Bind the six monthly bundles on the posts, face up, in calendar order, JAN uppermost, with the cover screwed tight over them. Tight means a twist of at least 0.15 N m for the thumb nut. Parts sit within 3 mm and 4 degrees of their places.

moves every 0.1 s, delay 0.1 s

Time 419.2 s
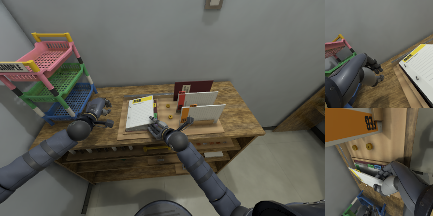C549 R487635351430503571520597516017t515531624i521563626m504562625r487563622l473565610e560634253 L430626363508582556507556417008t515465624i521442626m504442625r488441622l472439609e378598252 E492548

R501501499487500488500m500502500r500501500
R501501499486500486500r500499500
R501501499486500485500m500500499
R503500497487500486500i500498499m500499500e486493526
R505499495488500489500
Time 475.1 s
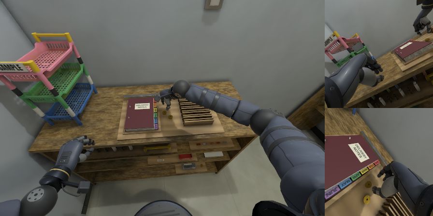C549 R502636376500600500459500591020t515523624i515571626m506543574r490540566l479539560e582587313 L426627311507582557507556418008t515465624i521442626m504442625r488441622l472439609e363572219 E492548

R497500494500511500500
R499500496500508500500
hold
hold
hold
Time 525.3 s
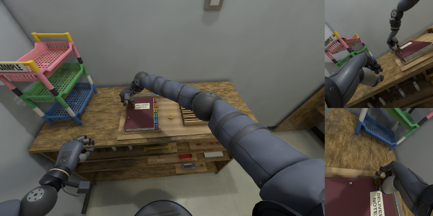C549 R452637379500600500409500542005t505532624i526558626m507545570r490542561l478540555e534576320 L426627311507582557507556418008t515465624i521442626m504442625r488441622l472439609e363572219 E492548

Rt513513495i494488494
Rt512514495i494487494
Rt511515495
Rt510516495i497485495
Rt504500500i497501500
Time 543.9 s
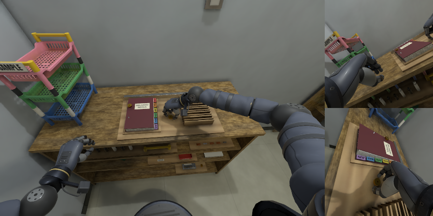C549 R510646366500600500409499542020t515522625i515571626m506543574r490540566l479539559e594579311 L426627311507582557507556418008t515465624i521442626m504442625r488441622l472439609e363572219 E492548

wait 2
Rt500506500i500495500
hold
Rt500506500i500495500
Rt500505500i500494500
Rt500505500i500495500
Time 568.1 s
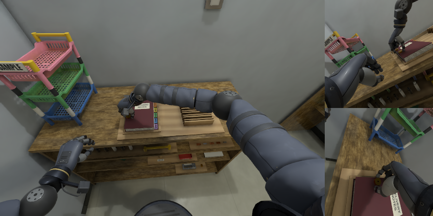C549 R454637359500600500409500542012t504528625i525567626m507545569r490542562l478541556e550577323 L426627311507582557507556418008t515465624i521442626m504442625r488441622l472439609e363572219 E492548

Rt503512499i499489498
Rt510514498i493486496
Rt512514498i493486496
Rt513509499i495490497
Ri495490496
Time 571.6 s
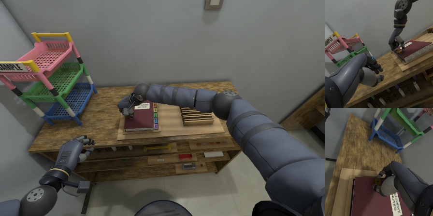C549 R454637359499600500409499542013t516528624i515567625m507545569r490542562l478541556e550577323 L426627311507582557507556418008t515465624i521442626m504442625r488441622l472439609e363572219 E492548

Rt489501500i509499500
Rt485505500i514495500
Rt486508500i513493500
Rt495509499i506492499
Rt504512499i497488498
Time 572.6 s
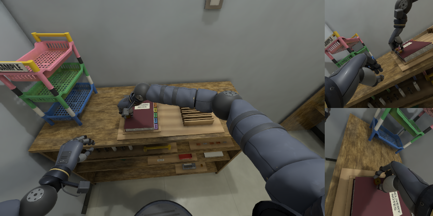C549 R454637359500600500409499542003t504534625i527559626m507545569r490542562l478541556e550577323 L426627311507582557507556418008t515465624i521442626m504442625r488441622l472439609e363572219 E492548

Rt513512496i493489495
Rt513513495
Rt512515495i495487495
Rt511516495i496486495
Rt510517494
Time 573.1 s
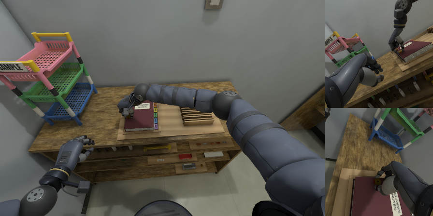C549 R454637359500600500409499542009t511531625i519563626m507545569r490542562l478541556e550577323 L426627311507582557507556418008t515465624i521442626m504442625r488441622l472439609e363572219 E492548

Rt504500499i498501500
Rt502497499i499503500
Rt501496500i499505500
Rt498497500i501503500
Rt491499500i507501500
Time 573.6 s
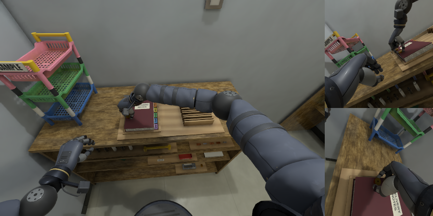C549 R454637359500600500409500542014t516527624i515568626m507545569r490542562l478541556e550577323 L426627311507582557507556418008t515465624i521442626m504442625r488441622l472439609e363572219 E492548

Rt486503500i513496500
Rt485507500i514493500
Rt491508500i508492499
Rt501511499i500490498
Rt509514498i494487496
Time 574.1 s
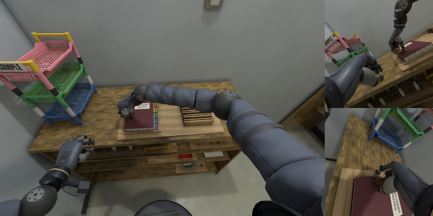C549 R454637359500600500409500542003t500535624i530560625m507545569r490542562l478541556e550577323 L426627311507582557507556418008t515465624i521442626m504442625r488441622l472439609e363572219 E492548

Rt512515498i493486496
Rt513509499i495490497
Ri495490497
Rt513510498i494490496
Rt513511496i493489495
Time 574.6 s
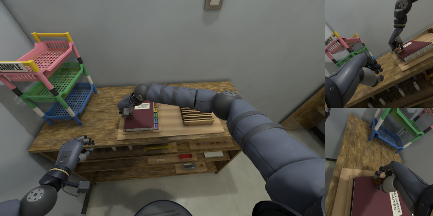C549 R454637359499600500409499542003t504534625i526560626m507545569r490542562l478541556e550577323 L426627311507582557507556418008t515465624i521442626m504442625r488441622l472439609e363572219 E492548

Rt514513496
Rt513514495i495488495
Rt512515495i496486495
Rt510516494
Ri499485495
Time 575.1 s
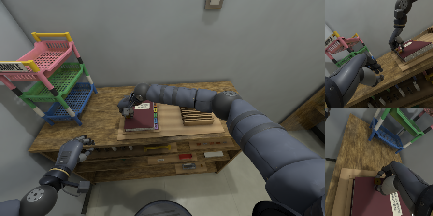C549 R454637359499600500409499542009t513531625i518564626m507545569r490542562l478541556e550577323 L426627311507582557507556418008t515465624i521442626m504442625r488441622l472439609e363572219 E492548

Rt502499499i498502499
Rt501496500i498505500
Rt500496500
Rt495498500i505502500
Rt488501500i511498500
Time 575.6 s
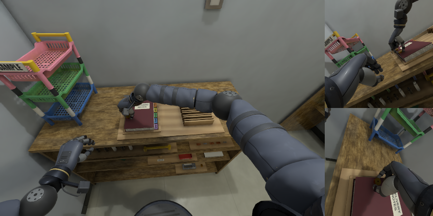C549 R454637359500600500409499542015t516527624i515568626m507545569r490542562l478541556e550577323 L426627311507582557507556418008t515465624i521442626m504442625r488441622l472439609e363572219 E492548

Rt484506500i514494500
Rt488508500i511493500
Rt497510500i504491499
Rt507513499i497488497
Rt512515497i493485495
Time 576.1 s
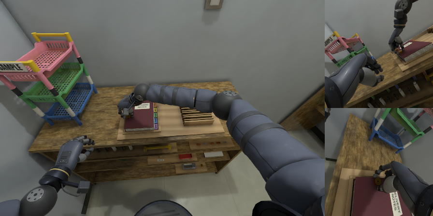C549 R454637359500600500409500542001t501536625i529558625m507545569r490542562l478541556e550577323 L426627311507582557507556418008t515465624i521442626m504442625r488441622l472439609e363572219 E492548

Rt514509499i494490497
Rt513508499
Rt513509498i494490496
Rt513511497i494489495
Rt513512496i493489495
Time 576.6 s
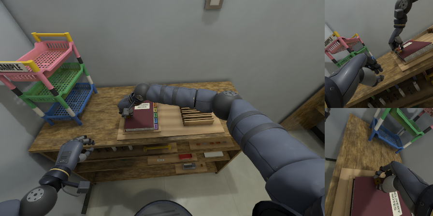C549 R454637359499600500409499542004t505534625i526560626m507545569r490542562l478541556e550577323 L426627311507582557507556418008t515465624i521442626m504442625r488441622l472439609e363572219 E492548

Rt513513495i494488495
Rt512515495i494487495
Rt511516494
hold
Rt503500499i499501500
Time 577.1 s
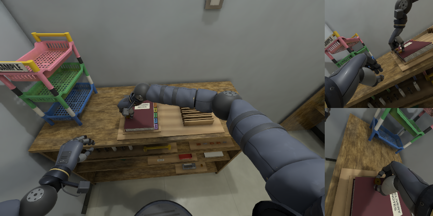C549 R454637359499600500409499542009t514530625i516564626m507545569r490542562l478541556e550577323 L426627311507582557507556418008t515465624i521442626m504442625r488441622l472439609e363572219 E492548

Rt501497500i499504500
Rt501496500i499505500
Rt497497500i502503500
Rt490500500i508500500
Rt485504500i513496500
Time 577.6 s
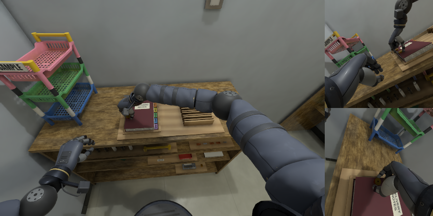C549 R454637359500600500409500542016t515526624i516569626m507545569r490542562l478541556e550577323 L426627311507582557507556418008t515465624i521442626m504442625r488441622l472439609e363572219 E492548

Rt485507500i513493500
Rt493509499i507492499
Rt503512499i499489498
Rt511515498i494486496
Rt512514498i493486496
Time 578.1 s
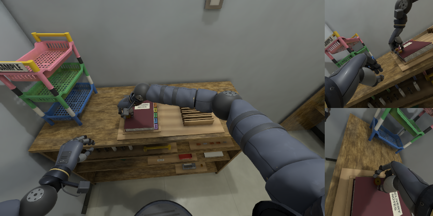C549 R454637359500600500409500542000t501536624i528558625m507545569r490542562l478541556e550577323 L426627311507582557507556418008t515465624i521442626m504442625r488441622l472439609e363572219 E492548

Rt513509499i494490497
Rt513509498i494490496
Rt514510497
Rt513512496i494489495
Rt513513496
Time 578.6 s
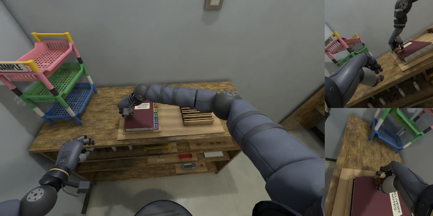C549 R454637359499600500409499542005t505533625i525560626m507545569r490542562l478541556e550577323 L426627311507582557507556418008t515465624i521442626m504442625r488441622l472439609e363572219 E492548

Rt512514495i494487494
Rt512515495i496486495
Rt510516494
hold
Rt502498500i499502500
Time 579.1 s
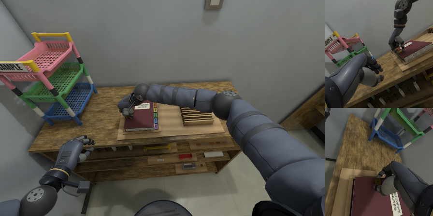C549 R454637359500600500409499542009t515531625i516564626m507545569r490542562l478541556e550577323 L426627311507582557507556418008t515465624i521442626m504442625r488441622l472439609e363572219 E492548

Rt501495500i498505500
Rt499496500i499504500
Rt493498500i505502500
Rt487502500i512498500
Rt485507500i515494500
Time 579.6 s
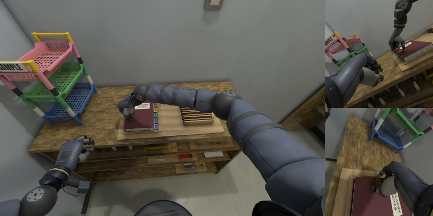C549 R454637359500600500409500542015t512526625i518568626m507545569r490542562l478541556e550577323 L426627311507582557507556418008t515465624i521442626m504442625r488441622l472439609e363572219 E492548

Rt489508499i510492499
Rt499510499i502490498
Rt508513499i495487497
Rt512515498i493486496
Rt513510499i494490497
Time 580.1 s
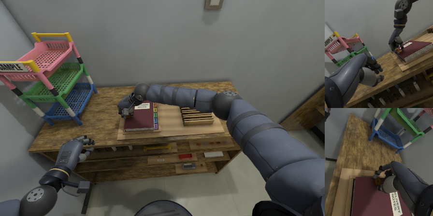C549 R454637359500600500409500542000t501536624i528558625m507545569r490542562l478541556e550577323 L426627311507582557507556418008t515465624i521442626m504442625r488441622l472439609e363572219 E492548

hold
Rt513510498i494490496
Rt513511497i494490495
Rt514512496i494489495
Rt513514495i495488495
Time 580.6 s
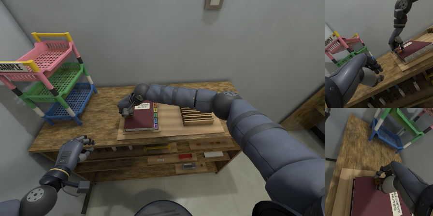C549 R454637359500600500409499542007t507532625i522562626m507545569r490542562l478541556e550577323 L426627311507582557507556418008t515465624i521442626m504442625r488441622l472439609e363572219 E492548

Rt512515494i496487495
Rt510516494i497486495
hold
Rt503499500i498501500
Rt501496500i498504500
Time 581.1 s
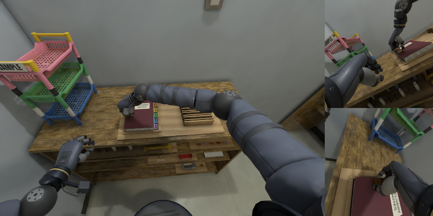C549 R454637359500600500409499542009t515531624i516564625m507545569r490542562l478541556e550577322 L426627311507582557507556418008t515465624i521442626m504442625r488441622l472439609e363572219 E492548

Rt501496500i499505500
Rt496497500i503503500
Rt489501500i509499500
Rt485505500i514495500
R500500500t486508500i513493500
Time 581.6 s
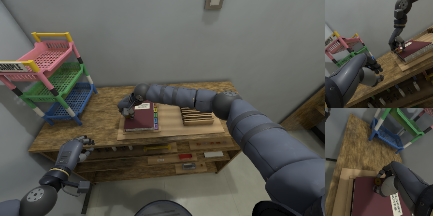C549 R454637359500600500409500542015t509527625i521568626m507545569r490542562l478541556e550577323 L426627311507582557507556418008t515465624i521442626m504442625r488441622l472439609e363572219 E492548

Rt495509499i506492499
Rt505512499i497488498
Rt511515498i492485496
Rt514510499i494489497
Ri495490496
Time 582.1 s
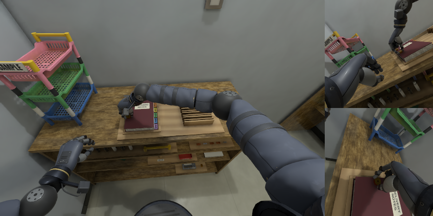C549 R454637359500600500409500542000t501536624i527558625m507545569r490542562l478541556e550577323 L426627311507582557507556418008t515465624i521442626m504442625r488441622l472439609e363572219 E492548

Rt514509498i495490496
Rt513511497i494490495
Rt513512496i493489495
Rt513513495
Ri495487495
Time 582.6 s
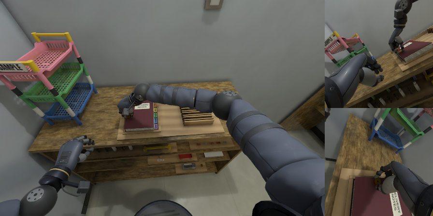C549 R454637359500600500409499542007t508532625i521562626m507545569r490542562l478541556e550577323 L426627311507582557507556418008t515465624i521442626m504442625r488441622l472439609e363572219 E492548

Rt511516495i496486495
Rt510517495
Rt504500500i498501500
Rt502498499i499503500
Rt501496499i499505500
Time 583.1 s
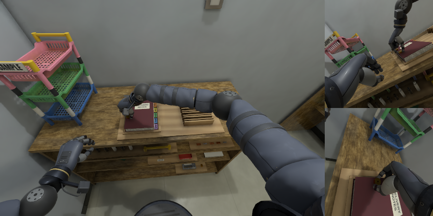C549 R453637359499600500409499542012t515529625i515566626m507545569r490542562l478541556e550577323 L426627311507582557507556418008t515465624i521442626m504442625r488441622l472439609e363572219 E492548

Rt498497499i501503499
Rt492499500i507501500
Rt486503500i513497500
Rt485507500i514493500
Rt491508500i509492500
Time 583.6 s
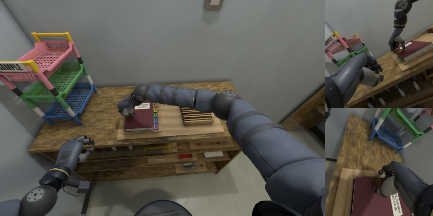C549 R454637359500600500409500542013t505528624i525567626m507545569r490542562l478541556e550577323 L426627311507582557507556418008t515465624i521442626m504442625r488441622l472439609e363572219 E492548

Rt501511500i501490499
Rt509514499i494487497
Rt512515498i492485495
Rt513509499i494490497
Ri495491496
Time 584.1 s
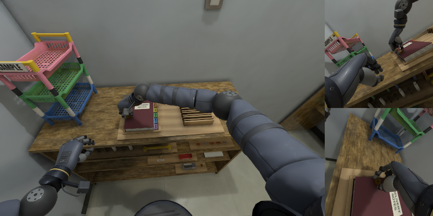C549 R454637359500600500409500542000t501536624i527558625m507545569r490542562l478541556e550577323 L426627311507582557507556418008t515465624i521442626m504442625r488441622l472439609e363572219 E492548

Rt514510497i495490495
Rt513512496i494489495
Rt513513495i494489495
Rt512514495i494488495
Rt512515495
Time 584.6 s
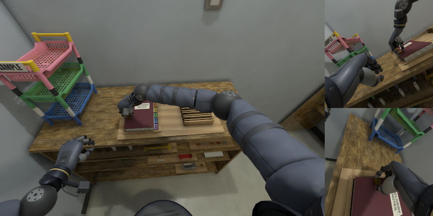C549 R454637359500600500409500542007t508532625i521563626m507545569r490542562l478541556e550577323 L426627311507582557507556418008t515465624i521442626m504442625r488441622l472439609e363572219 E492548

Ri497485495
Rt509517494i499485495
Rt503499499i498502500
Rt501496499i499505500
Rt499496500
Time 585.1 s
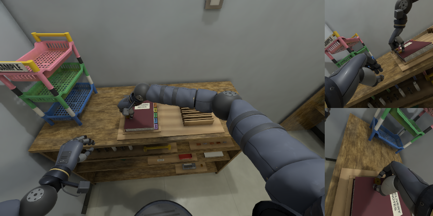C549 R454637359500600500409499542011t516529624i515566626m507545569r490542562l478541556e550577322 L426627311507582557507556418008t515465624i521442626m504442625r488441622l472439609e363572219 E492548

Rt494497500i504502500
Rt488501500i511498500
Rt485506500i515494500
Rt488508500i511492500
Rt497510500i504491499
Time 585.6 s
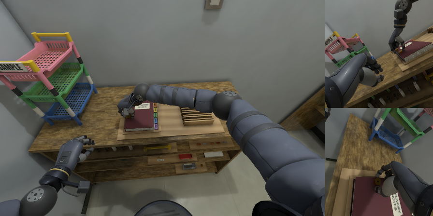C549 R454637359500600500409500542011t502529624i528565626m507545569r490542562l478541556e550577323 L426627311507582557507556418008t515465624i521442626m504442625r488441622l472439609e363572219 E492548

Rt506513499i496488497
Rt512515498i493486495
Rt513510499i494490497
Rt513509499
Rt513509498i494490496
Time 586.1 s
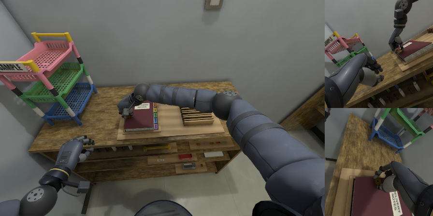C549 R454637359500600500409500542001t503535625i527559625m507545569r490542562l478541556e550577323 L426627311507582557507556418008t515465624i521442626m504442625r488441622l472439609e363572219 E492548

Rt513511497
Rt513512496i494489495
Rt513514495i494488495
Ri494487495
Rt511516494
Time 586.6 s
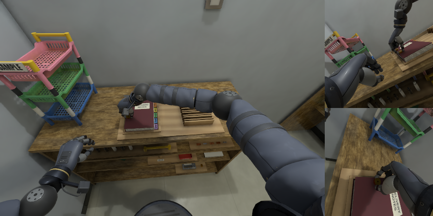C549 R453637359499600500409499542008t510531625i520563626m507545569r490542562l478541556e550577323 L426627311507582557507556418008t515465624i521442626m504442625r488441622l472439609e363572219 E492548

hold
Rt503500499i499501500
Rt502497500i499504500
Rt501496500i499505500
Rt497497500i502503500
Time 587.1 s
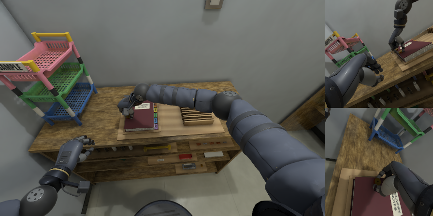C549 R453637359499600500409499542013t516528624i515567626m507545569r490542562l478541556e550577323 L426627311507582557507556418008t515465624i521442626m504442625r488441622l472439609e363572219 E492548

Rt490500500i508500500
Rt485504500i513496500
Rt485508500i513493500
Rt493509499i507492499
Rt503512499i499489498
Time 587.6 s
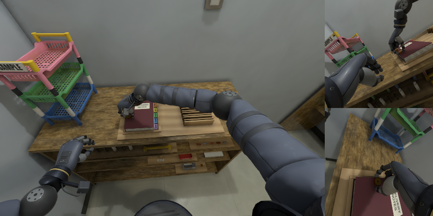C549 R454637359500600500409500542009t500531625i529564626m507545569r490542562l478541556e550577323 L426627311507582557507556418008t515465624i521442626m504442625r488441622l472439609e363572219 E492548

Rt511514498i494486496
Rt512514498i493486496
Rt513509499i494490497
Rt513509498i494490496
Rt514510497i494490495
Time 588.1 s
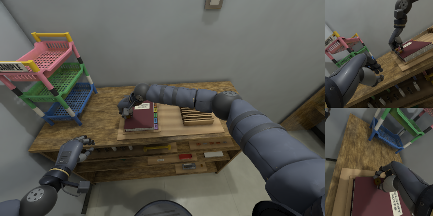C549 R454637359499600500409499542002t503535625i527559626m507545569r490542562l478541556e550577323 L426627311507582557507556418008t515465624i521442626m504442625r488441622l472439609e363572219 E492548

Rt513511496i494489495
Rt513513496i494488495
Rt512514495i495487495
Rt511516495i496486495
Rt510517494
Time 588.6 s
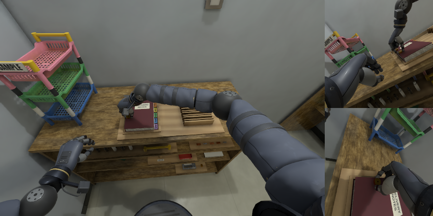C549 R454637359499600500409499542009t511531625i518563626m507545569r490542562l478541556e550577323 L426627311507582557507556418008t515465624i521442626m504442625r488441622l472439609e363572219 E492548

hold
Rt502498499i499503500
Rt501495500i499505500
Rt499496500i500505500
Rt493498500i506502500
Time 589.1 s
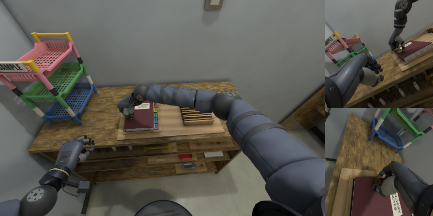C549 R453637359499600500409499542014t516528624i515567626m507545569r490542562l478541556e550577323 L426627311507582557507556418008t515465624i521442626m504442625r488441622l472439609e363572219 E492548

Rt487503500i512498500
Rt484507500i514493500
Rt489508499i510492499
Rt499510499i502490498
Rt508513499i495487497
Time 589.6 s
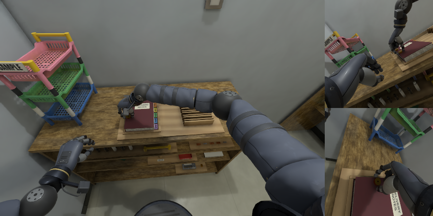C549 R454637359500600500409500542006t499533624i530562625m507545569r490542562l478541556e550577323 L426627311507582557507556418008t515465624i521442626m504442625r488441622l472439609e363572219 E492548

Rt512515498i493486496
Rt513509499i494490497
Rt513509499
Rt514510498i495490496
Rt513511497i494490495
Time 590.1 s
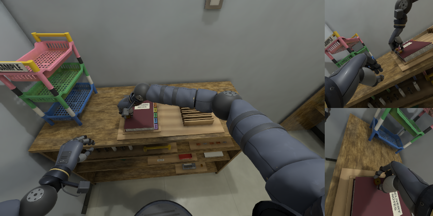C549 R454637359499600500409499542003t504534625i526559626m507545569r490542562l478541556e550577323 L426627311507582557507556418008t515465624i521442626m504442625r488441622l472439609e363572219 E492548

Rt513513496i494489495
Rt513514495i494488495
Rt512515494i496487495
Rt511516494i497486495
hold
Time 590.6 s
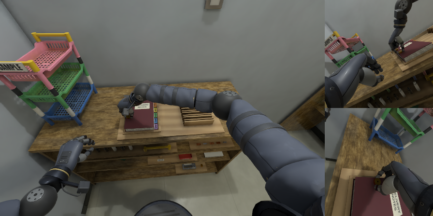C549 R454637359500600500409499542009t512531625i518564626m507545569r490542562l478541556e550577323 L426627311507582557507556418008t515465624i521442626m504442625r488441622l472439609e363572219 E492548

Rt503499500i498501500
Rt502496500i499504500
Rt500496500i499505500
Rt496497500i503503500
Rt489501500i510499500
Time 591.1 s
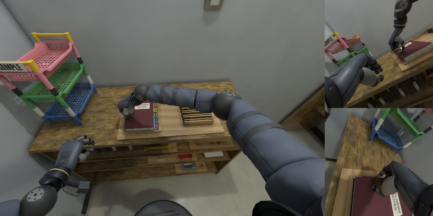C549 R454637359500600500409499542015t516527625i515568625m507545569r490542562l478541556e550577323 L426627311507582557507556418008t515465624i521442626m504442625r488441622l472439609e363572219 E492548

Rt485505500i514495500
Rt486508500i513493500
Rt494509499i505492499
Rt504512499i497488498
Rt511515498i492485496
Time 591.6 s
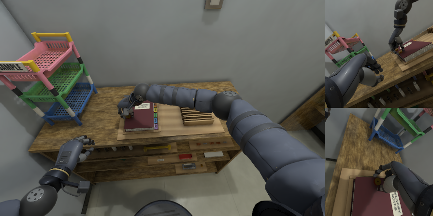C549 R454637359500600500409500542003t499535624i530561625m507545569r490542562l478541556e550577323 L426627311507582557507556418008t515465624i521442626m504442625r488441622l472439609e363572219 E492548

Rt514510499i494489497
hold
Rt514509498i495490496
Rt513511497i494490495
Rt513512496i493489495
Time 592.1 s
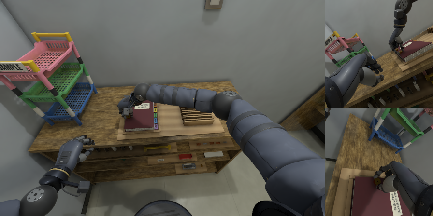C549 R454637359499600500409499542004t505534625i526560626m507545569r490542562l478541556e550577323 L426627311507582557507556418008t515465624i521442626m504442625r488441622l472439609e363572219 E492548

Rt513513495
Rt512515495i495487495
Rt511516495i496486495
Rt510517494
Rt504500499i498501500
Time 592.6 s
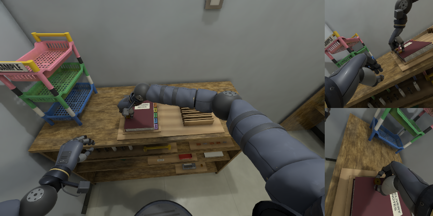C549 R454637359500600500409499542009t514530625i516564626m507545569r490542562l478541556e550577323 L426627311507582557507556418008t515465624i521442626m504442625r488441622l472439609e363572219 E492548

Rt502497499i499503500
Rt501496500i499505500
Rt498497500i501503500
Rt492499500i507501500
Rt486503500i513496500
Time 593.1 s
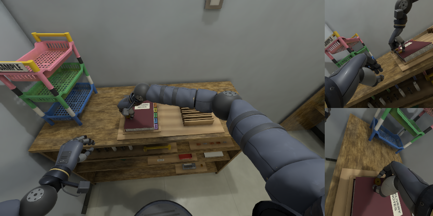C549 R453637359500600500409500542015t515527624i515569626m507545569r490542562l478541556e550577323 L426627311507582557507556418008t515465624i521442626m504442625r488441622l472439609e363572219 E492548

Rt485507500i514493500
Rt491509500i509492499
Rt500511499i500490498
Rt509514498i494487496
Rt512515497i492486495
